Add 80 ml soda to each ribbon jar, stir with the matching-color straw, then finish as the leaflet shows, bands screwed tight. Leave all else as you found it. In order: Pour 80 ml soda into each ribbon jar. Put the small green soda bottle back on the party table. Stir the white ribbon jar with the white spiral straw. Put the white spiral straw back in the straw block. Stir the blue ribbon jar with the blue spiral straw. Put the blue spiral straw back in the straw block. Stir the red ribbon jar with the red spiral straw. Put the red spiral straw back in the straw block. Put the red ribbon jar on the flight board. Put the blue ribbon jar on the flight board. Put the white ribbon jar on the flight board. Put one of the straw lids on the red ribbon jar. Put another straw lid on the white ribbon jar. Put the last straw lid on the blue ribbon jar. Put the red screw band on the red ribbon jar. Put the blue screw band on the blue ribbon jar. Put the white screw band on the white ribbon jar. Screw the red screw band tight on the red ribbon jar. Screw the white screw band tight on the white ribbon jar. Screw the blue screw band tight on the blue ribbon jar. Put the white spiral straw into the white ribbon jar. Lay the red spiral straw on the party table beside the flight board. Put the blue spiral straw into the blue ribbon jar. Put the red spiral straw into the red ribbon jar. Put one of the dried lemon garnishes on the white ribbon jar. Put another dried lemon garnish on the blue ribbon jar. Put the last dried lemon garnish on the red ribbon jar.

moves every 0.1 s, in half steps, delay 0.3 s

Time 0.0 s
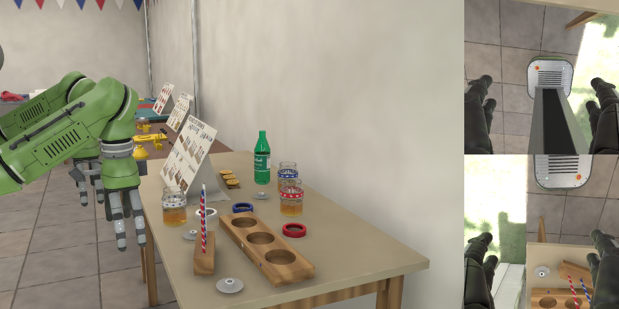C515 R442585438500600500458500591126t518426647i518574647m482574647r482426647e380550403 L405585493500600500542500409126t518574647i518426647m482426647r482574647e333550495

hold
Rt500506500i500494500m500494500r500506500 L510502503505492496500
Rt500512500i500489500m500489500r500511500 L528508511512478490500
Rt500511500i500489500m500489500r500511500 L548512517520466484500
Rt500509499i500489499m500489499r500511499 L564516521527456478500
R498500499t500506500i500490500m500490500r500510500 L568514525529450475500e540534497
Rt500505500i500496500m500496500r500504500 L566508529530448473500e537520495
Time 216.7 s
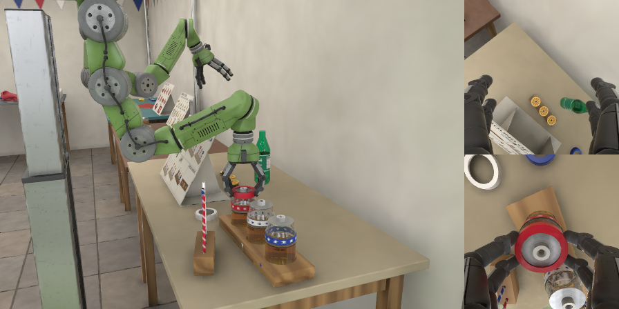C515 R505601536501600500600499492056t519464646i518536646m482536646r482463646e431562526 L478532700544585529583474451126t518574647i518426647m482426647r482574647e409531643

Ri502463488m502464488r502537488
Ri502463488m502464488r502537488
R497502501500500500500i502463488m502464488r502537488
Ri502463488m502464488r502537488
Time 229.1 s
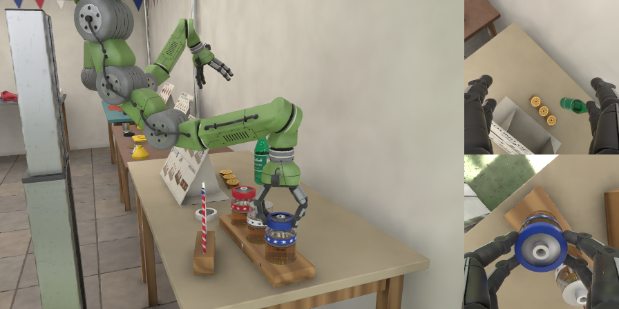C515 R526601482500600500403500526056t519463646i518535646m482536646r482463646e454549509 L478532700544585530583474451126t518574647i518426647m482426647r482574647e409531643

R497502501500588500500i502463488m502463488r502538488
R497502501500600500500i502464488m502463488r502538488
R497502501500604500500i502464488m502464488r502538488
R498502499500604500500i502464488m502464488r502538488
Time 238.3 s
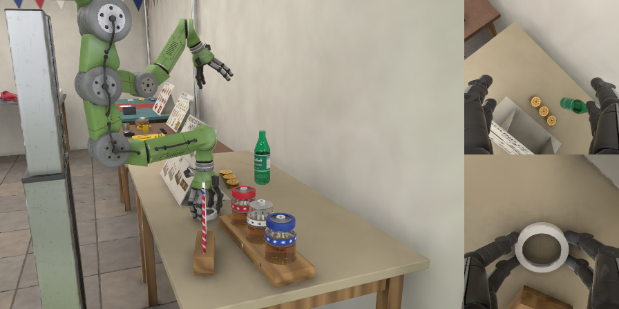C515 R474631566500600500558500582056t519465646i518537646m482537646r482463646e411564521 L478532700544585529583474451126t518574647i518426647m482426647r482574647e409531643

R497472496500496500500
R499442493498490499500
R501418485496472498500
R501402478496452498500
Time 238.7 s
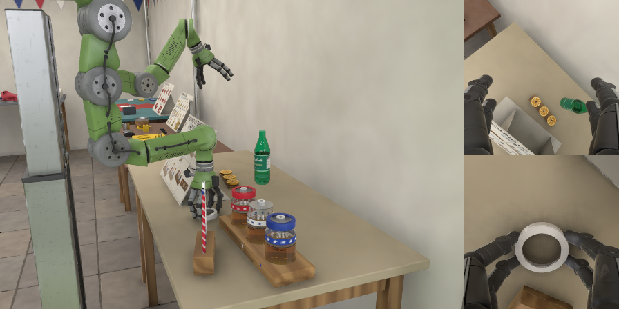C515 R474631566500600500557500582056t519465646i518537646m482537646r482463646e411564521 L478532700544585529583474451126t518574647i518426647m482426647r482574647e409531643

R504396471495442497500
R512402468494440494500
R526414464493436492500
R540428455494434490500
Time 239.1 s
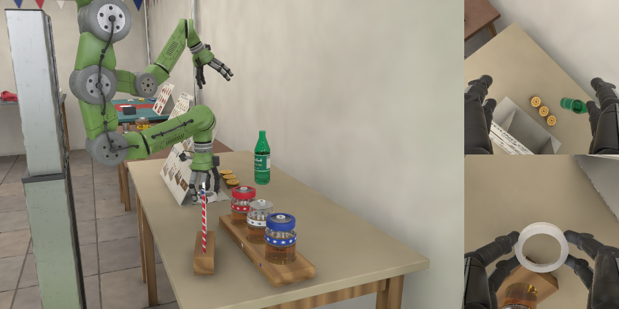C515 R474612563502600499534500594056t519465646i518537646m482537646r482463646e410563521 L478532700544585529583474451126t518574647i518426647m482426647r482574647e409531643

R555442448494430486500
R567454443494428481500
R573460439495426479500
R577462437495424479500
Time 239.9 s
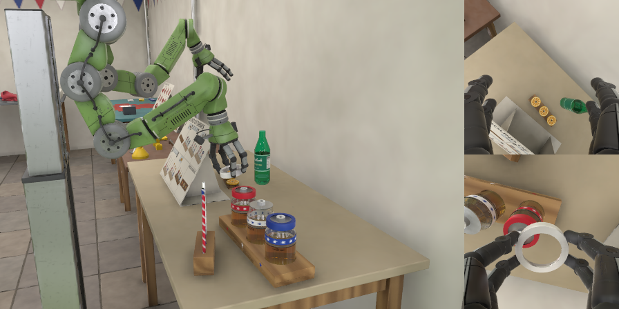C515 R498586542524597505437511577056t519465646i518537646m482537646r482463646e413558524 L478532700544585529583474451126t518574647i518426647m482426647r482574647e409531643

R545504424488458510500
R532522419483472523500
R521536418480482530500
R514542423479488532500
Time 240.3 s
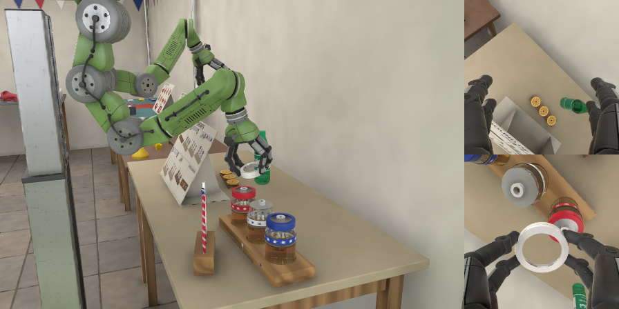C515 R512582527525596513410518540056t519465646i518537646m482537646r482463646e425556524 L478532700544585529583474451126t518574647i518426647m482426647r482574647e409531643

R504540450486494522500
R500534479493498510500
R496520495
hold
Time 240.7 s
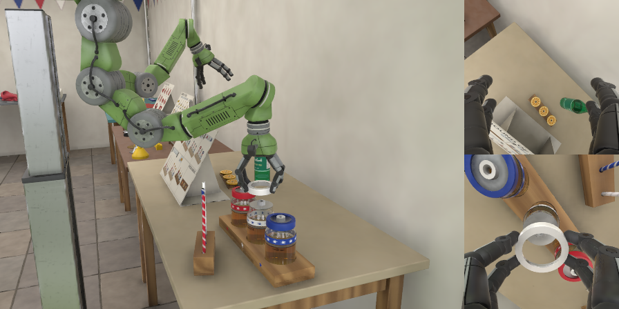C515 R516590510502600502404501526056t519465646i518537646m482537646r482463646e440550520 L478532700544585529583474451126t518574647i518426647m482426647r482574647e409531643

hold
hold
R500508500
R500516500
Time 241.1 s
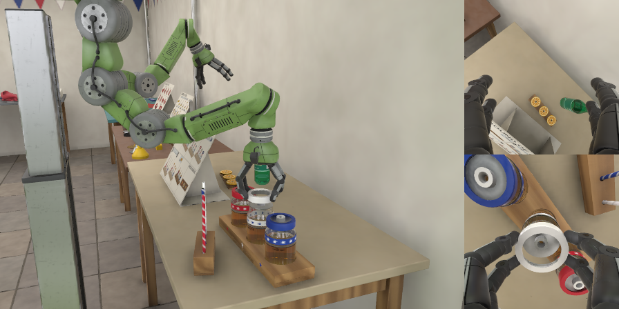C515 R516594509500600501403500526056t519465646i518537646m482537646r482463646e442550520 L478532700544585530583474451126t518574647i518426647m482426647r482574647e409531643

R500520500
R500520500
R497518501
R496514500
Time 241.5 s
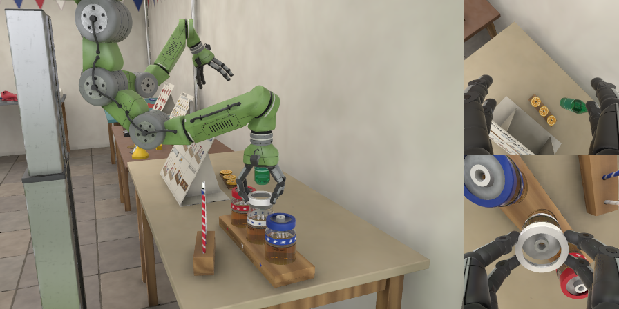C515 R516597509500600500403500526056t519465646i518537646m482537646r482463646e441551520 L478532700544585529583474451126t518574647i518426647m482426647r482574647e409531643

R496510498
R498506499t499525493i501463488m501465489r501537488
Ri501463488m501465489r501537488
Ri501463488m501465489r501537488
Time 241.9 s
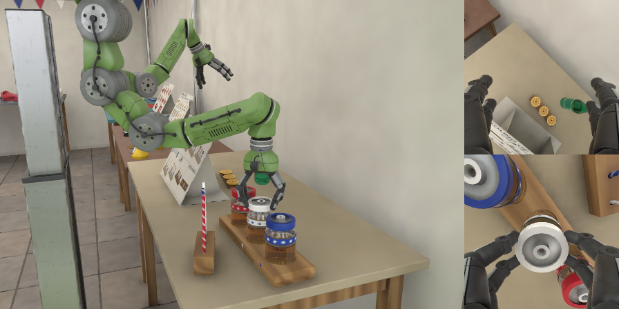C515 R516601509500600500403500526056t519465646i518537646m482537646r482463646e441552520 L478532700544585529583474451126t518574647i518426647m482426647r482574647e409531643

Ri501463488m501465489r501537488
Ri501463488m501465489r501537488
R498502499500504500500i501463488m501465489r501537488
R498502499500528500500i501463488m501465489r501537488
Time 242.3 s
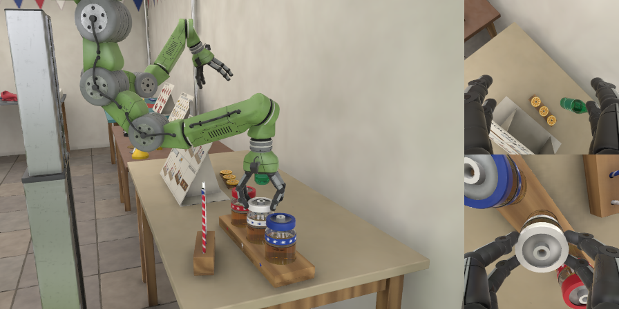C515 R516601509500600500403500526056t519465646i518537646m482537646r482463646e441553520 L478532700544585529583474451126t518574647i518426647m482426647r482574647e409531643

R498502499499554502500i501463488m501465489r501537488
R498502499499580502500i501463488m501465489r501537488
R498504499500596500500i501463488m501465489r501537488
R498504499500602500500i501463488m501465489r501537488
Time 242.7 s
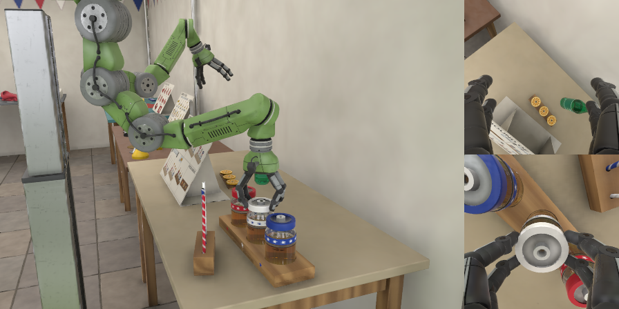C515 R516601509500600500408500539056t519465646i518537646m482537646r482464646e441553520 L478532700544585529583474451126t518574647i518426647m482426647r482574647e409531643

R498502499502604501500i501463489m501465490r501537489
R499502497502604501500i501463489m501465489r501537488
R499502497500606500500i501463488m501465489r501537488
R498504499500604500500i501463488m501465489r501537488
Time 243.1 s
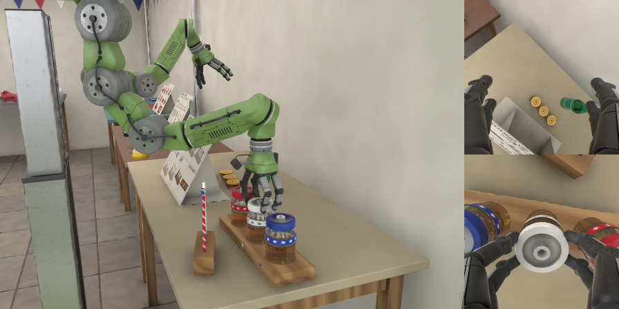C515 R516601509500600500455500589056t519465646i518537646m482537646r482464646e441554520 L478532700544585529583474451126t518574647i518426647m482426647r482574647e409531643

R498502499500604500500i501463488m501465489r501537488
R499502497500606500500i501463488m501465489r501537488
R499502497500604500500i501463488m501465489r501537488
R499502497500602500500i501463488m501465489r501537488
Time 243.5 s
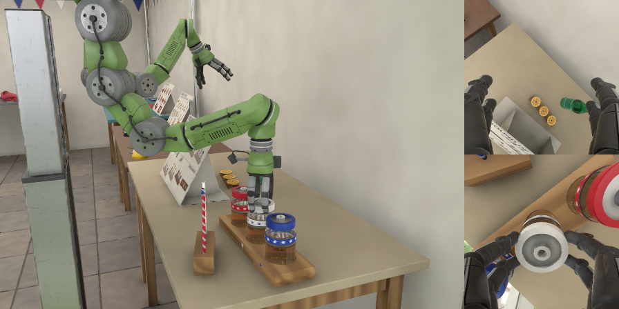C515 R516601509500600500531500595056t519465646i518537646m482537646r482464646e441556520 L478532700544585529583474451126t518574647i518426647m482426647r482574647e409531643

R499502497501604498500i501463488m501465489r501537488
R499502497501604498500i501463488m501465489r501537488
R499502497500604500500i501463489m501465489r501537488
R499502497500604500500i501463489m502465489r501537488
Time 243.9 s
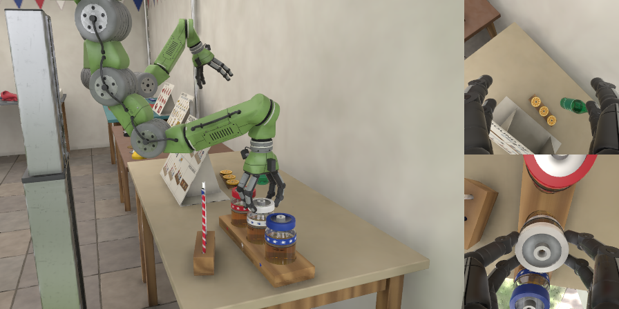C515 R516601509500600500589500546056t519465646i518537646m482537646r482464646e442557520 L478532700544585529583474451126t518574647i518426647m482426647r482574647e409531643

R499502497500596500500i502463488m502465489r502537488
R497502496500560500500i502463488m502465489r502537488
Ri502463489m502465489r502537488
R497502496500504500500i502463489m502465489r502537488
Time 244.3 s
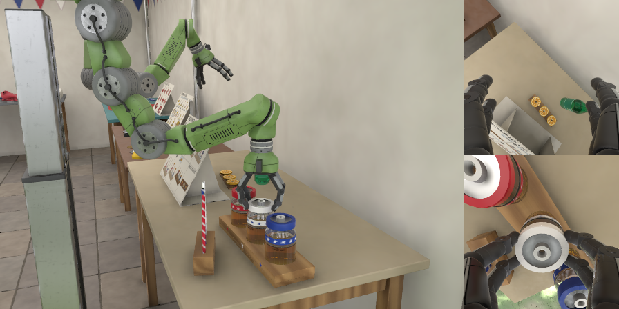C515 R516601509500600500596500471056t519465646i518537646m482537646r482464646e442558520 L478532700544585529583474451126t518574647i518426647m482426647r482574647e409531643

Ri502463489m502465489r502537488
R498500499i502463489m502465489r502537488
Ri502463489m502465489r502537488
Ri502463489m502465489r502537488
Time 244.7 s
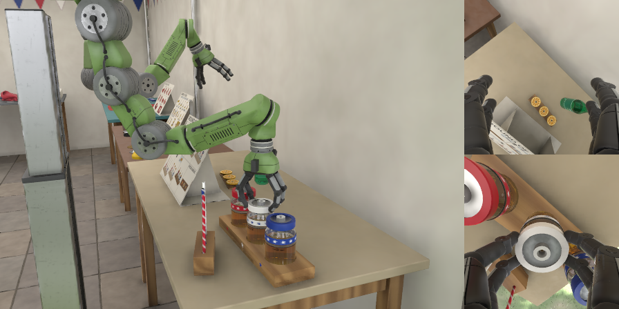C515 R516602509500600500589500455056t519465646i518537646m482537646r482464646e442558520 L478532700544585529583474451126t518574647i518426647m482426647r482574647e409531643

Ri502463489m502465489r502537488
R498498499i502463489m502465489r502537488
Ri502463489m502465489r502537488
Ri502463489m502465489r502537488
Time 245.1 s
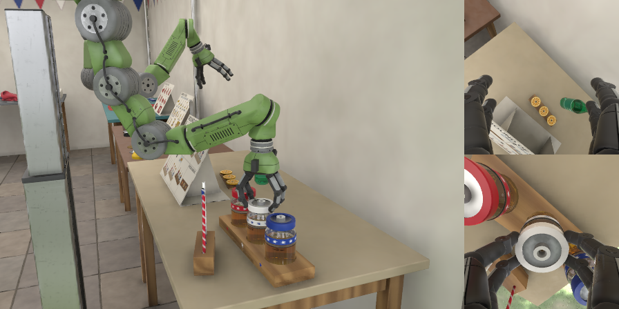C515 R516601509500600500589501455056t519465646i518537646m482537646r482464646e442558520 L478532700544585529583474451126t518574647i518426647m482426647r482574647e409531643

Ri502463489m502465489r502537488
Rt499524493i502464489m502466490r502535489 Lt500499500i500501500m500501500r500499500
Rt500512498i501482497m501483497r501518497 Lt500494500i500506500m500506500r500494500
Rt500499500i500500501m500500501r500500501 Lt500488500i500512500m500512500r500488500
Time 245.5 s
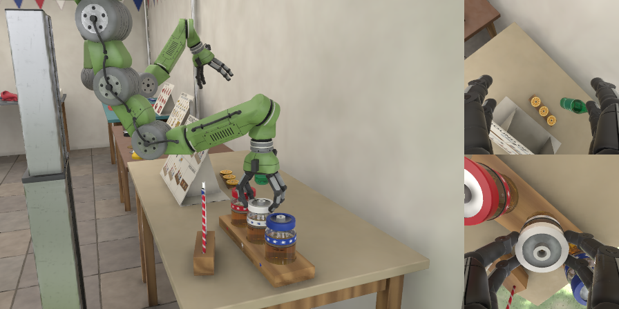C515 R516601509500600500589501455056t519465646i518537646m482537646r482464646e442558520 L478532700544585529583474451126t518574647i518426647m482426647r482574647e409531643

Ri500501500m500501500r500499500 Lt500489500i500512500m500512500r500488500
R498500499t500499500i500501500m500501500r500499500 Lt500491500i500511500m500511500r500489500
Rt500499500i500501500m500501500r500499500 Lt500494500i500511500m500511500r500489500
Rt500497500i500503500m500503500r500498500 Lt500495500i500511500m500511500r500489500
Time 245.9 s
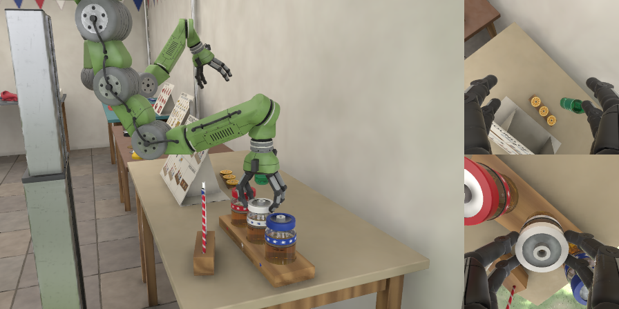C515 R516601509500600500589500455059t519463646i518538647m482538647r482462647e442558520 L478532700544585529583474451114t518565647i518435647m482435647r482565647e409531643

Rt500490500i500509500m500509500r500491500 Lt500495500i500509500m500509500r500491500
Rt500485500i500514500m500514500r500486500 Lt500493500i500504500m500504500r500496500
Rt500489500i500510500m500510500r500489500 Lt500492500i500503500m500503500r500497500
Lt500499500i500507500m500507500r500493500
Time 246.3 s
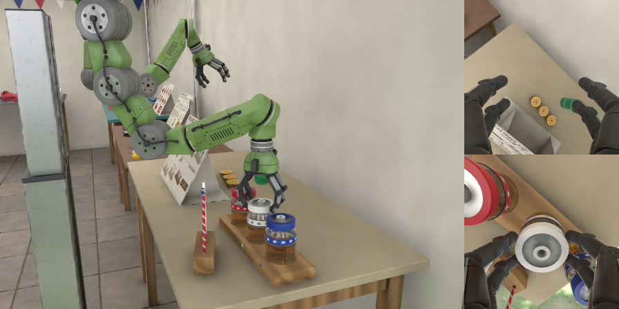C515 R516601509499600500589501455064t519460646i518540647m482541646r482460647e442558520 L478532700544585529583474451093t518557647i518448647m482448647r482552647e409531643

Lt500491500i500521498m500521498r500479498
Lt500499500i500500499m500500499r500500499
Lt500498500i500494500m500494500r500506500
hold
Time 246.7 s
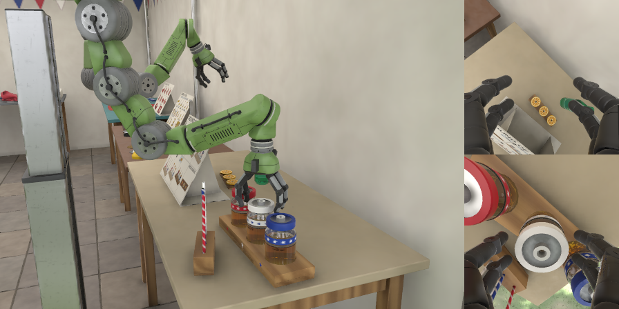C515 R516602509499600500589501455088t519448646i518551647m482552647r482448647e442558520 L478532700544585529583474451081t518551647i518454647m482454647r482546647e409531643

Lm500495500
hold
hold
hold
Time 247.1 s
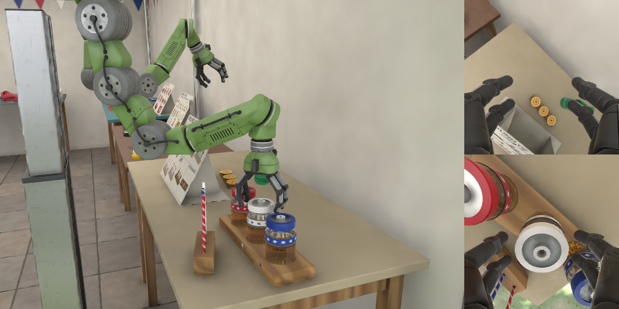C515 R516602509499600500589501455088t519448646i518552647m482552647r482448647e442558520 L478532700544585529583474451079t518548647i518453647m482453647r482547647e409531643

R498486499
R499466497498498499500
R501458498490484502500
R504464502477464506500
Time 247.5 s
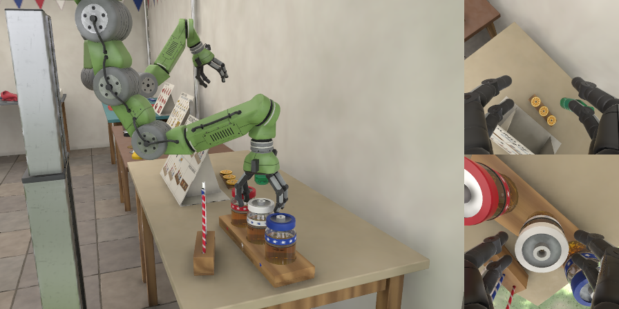C515 R516601509499600500589501455088t519448646i518552647m482552647r482448647e442558520 L478532700544585529583474451080t518548647i518452647m482452646r482548647e409531643

R509472505467450507500
R509476505465444506500
R509478505464444508500
R507478504464444508500
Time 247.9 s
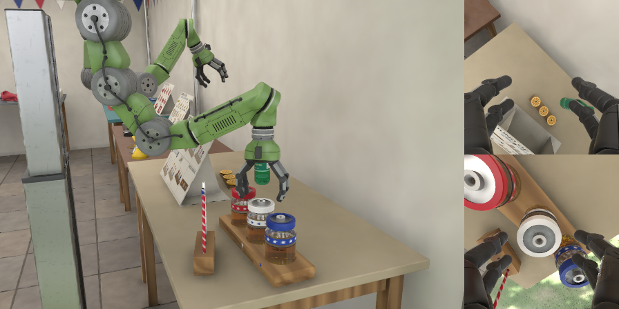C515 R517593509499599488596498471088t519448646i518552647m482552647r482448647e444556521 L478532700544585530583474451080t518548647i518452647m482452646r482548647e409531643

R506478506464442508500
R502478508464442508500
R498478512465442511500
R494476515465442515500
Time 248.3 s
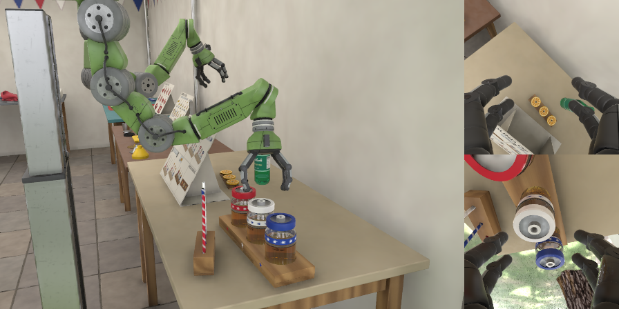C515 R519589509504593462599502515088t519448646i518552647m482552647r482448647e444555526 L478532700544585529583474451080t518548647i518452647m482452646r482548647e409531643

R487476520465442520500 L508504486498492499500
R481474526465440522500 L523514465493478496500
R477474531466438525500 L540522442489464494500
R472474535466438529500 L553528422486454492500
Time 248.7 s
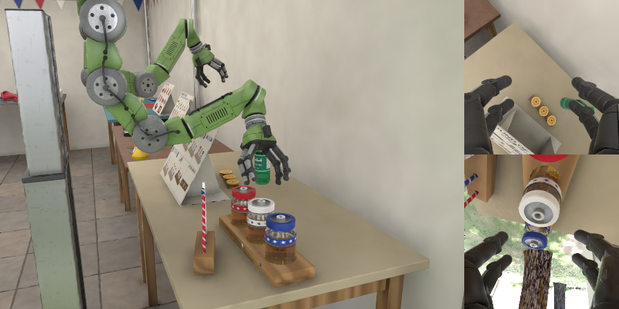C515 R519583512516581443582521553088t519448646i518552647m482552647r482448647e438556529 L478532700544585530584474452080t518548647i518452647m482452646r482548647e409531643

R469472538465438531500 L561532410484448492500
R465472540464438533500 L564534410484446492500
R462478545463440535500 L561534410485444490500
R457488550461442536500 L559534411485444490500
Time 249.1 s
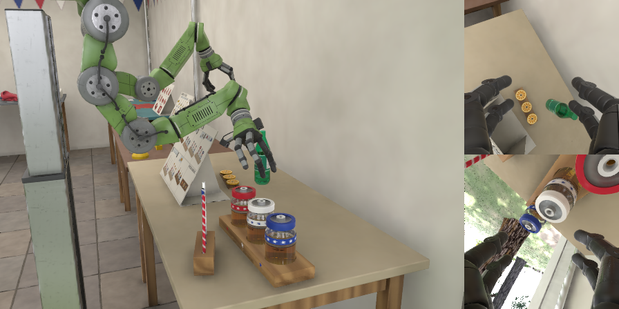C515 R515577519530570435543551574088t519448646i518552647m482552647r482448647e429557530 L488538686538586534592467481080t518548647i518452647m482452646r482548647e413534637

R450502555456446535500 L554534411485446490500
R446516559454450535500 L551534409483446489500
R443534565450454534500 L545536406483444489500
R440548565448456533500 L539536405486442488500
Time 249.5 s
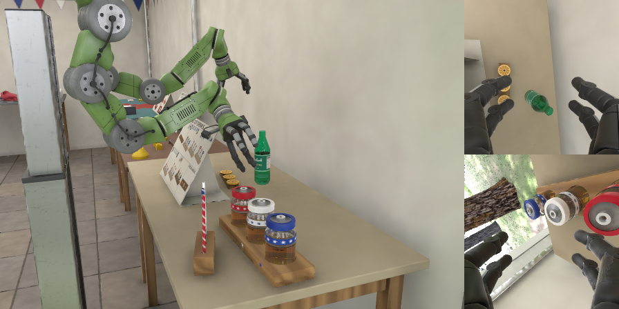C515 R506573530544560433493576564088t519448646i518552647m482552647r482448647e420556528 L501545667528588539589461524080t518548647i518452647m482452646r482548647e422535629

R444558558445458534500 L535536405486442488500
R455562546444462536500 L529536404487442486500
R471566530442466537500 L523538401487442486500
R484568512440468536500 L517538400485442485500
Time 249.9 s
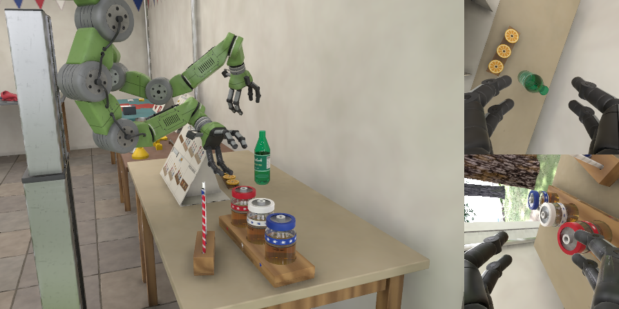C515 R495580544555546430456587522088t519448646i518552647m482552647r482448647e415556525 L511554647519590539567459562080t518548647i518452647m482452646r482548647e431535620

R494570499439468538500 L512538397488440484500
R500570491439470538500 L507538397488440484500
R502570488440472536500 L506538396488440484500
R502570488440470536500 L504538395487438486500
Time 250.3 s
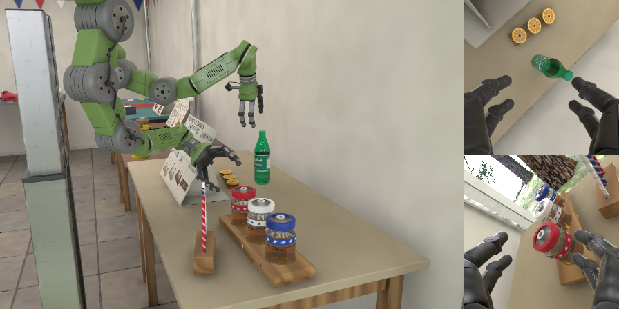C515 R490594549563529428435570471088t519448646i518552647m482552647r482448647e416557527 L516562625511592537528461588080t518548647i518452647m482452646r482548647e438534611

R503562490445472534500 L503538397487438486500
R503554490453478529500 L505538398488438484500
R502538492466484521500 L505538398488440484500
R500524496479488514500 L503538397488440484500
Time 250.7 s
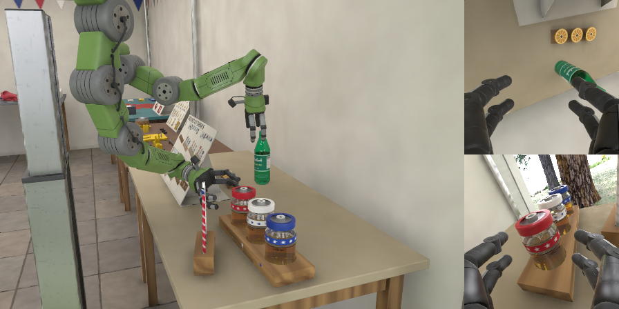C515 R491609547572515433432527432088t519448646i518552647m482552647r482448647e417559530 L517571602503594534482467593080t518548647i518452647m482452646r482548647e442533602

R498512499491494509500 L500536398487442486500
L496536398485446485500
L488534400484452487500
L479530403481460490500
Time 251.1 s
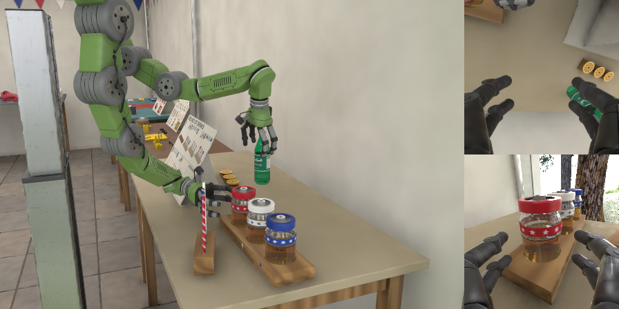C515 R492616546578510438438501422088t519448646i518552647m482552647r482448647e418560531 L518580579499596528439478576080t518548647i518452647m482452646r482548647e447528592

R497498501 L469526404479470493500
L461524404478478495500
L459520415480484496500
L463516430481488497500
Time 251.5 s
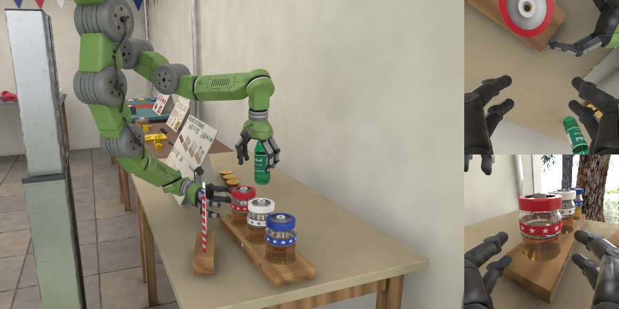C515 R492617545578511438438500422088t519448646i518552647m482552647r482448647e418560531 L515588557499599517416490553080t518548647i518452647m482452646r482548647e448522583

L471512448485492499500
L481506467489496499500
L490504485494498499500
L496500495
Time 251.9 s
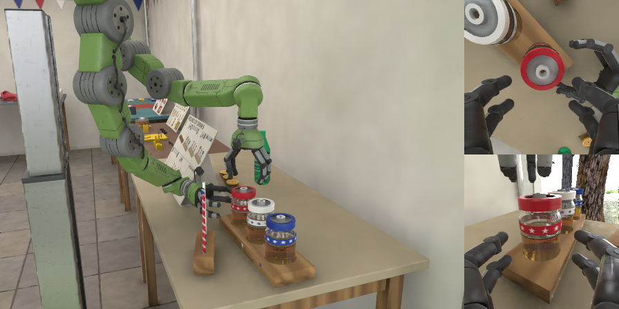C515 R492617545578511438438500422088t519448646i518552647m482552647r482448647e418560531 L507592539499600504410498543080t518548647i518452647m482452646r482548647e443525579

hold
hold
hold
hold
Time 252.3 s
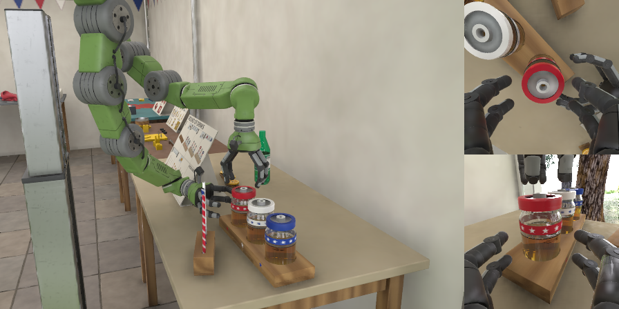C515 R492617546578511438438500422088t519448646i518552647m482552647r482448647e418560531 L505593535500600501409499542080t518548647i518452647m482452646r482548647e441526578

R497498501
R496496503 L497498505
hold
hold
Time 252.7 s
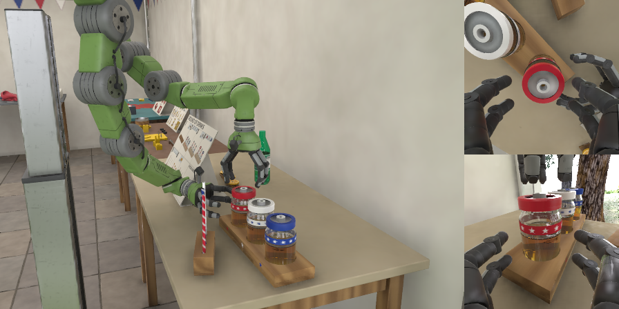C515 R492617545578511438438500422088t519448646i518552647m482552647r482448647e418560531 L505593535500600500409499542080t518548647i518452647m482452646r482548647e441526578

R500500500
R506500494 L495506502
R514500487 L495514502
R526502477 L495518502
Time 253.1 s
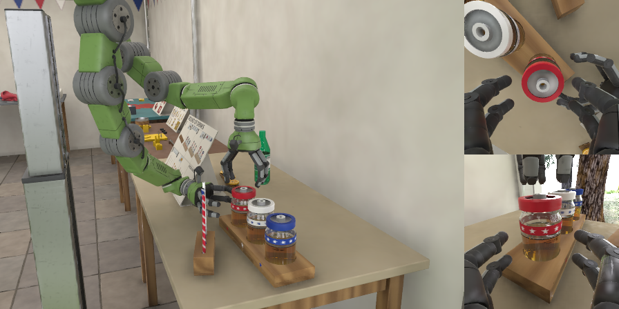C515 R492616546578511438438500422088t519448646i518552647m482552647r482448647e418560531 L505593536500600500409500542080t518548647i518452647m482452646r482548647e441527578

R536504471 L495516502498500499500
R536504471498498499500
R531502476
R523502483 L497498501
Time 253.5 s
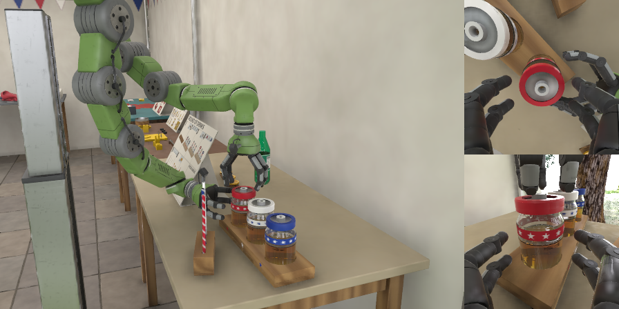C515 R497617542578511438437500422088t519448646i518552647m482552647r482448647e418560530 L505596536500600500409499542080t518548647i518452647m482452646r482548647e441527578

R512500490
R504498497
R500498500
hold
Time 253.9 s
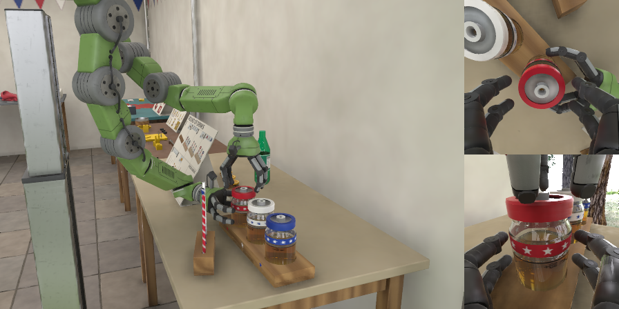C515 R503618537578510438438500422088t519448646i518552647m482552647r482448647e419561530 L505597536500600500409500542080t518548647i518452647m482452646r482548647e440528579

hold
Rt500509500i500495500m500495500r500505500 L496506503t500495499i500505500m500505500r500495500
L496516503
Rt500507500i500495500m500495500r500505500 L497518501t500496500i500505500m500505500r500495500
